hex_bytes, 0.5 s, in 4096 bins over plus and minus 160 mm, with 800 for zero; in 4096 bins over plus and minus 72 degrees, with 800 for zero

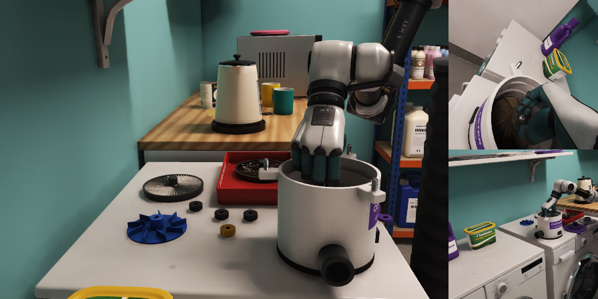R 158 248 582, 0 100 0, -35 0 -94, 17, tips 15 30 124, 24 62 125, 6 62 126, -9 40 61, -21 39 55. Base. Camera 354, -1 28 96, 100 3 0

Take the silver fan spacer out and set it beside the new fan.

7FA7FC581800800800FC18008008008008008008008008007FB8047E07FA8137E0800800800
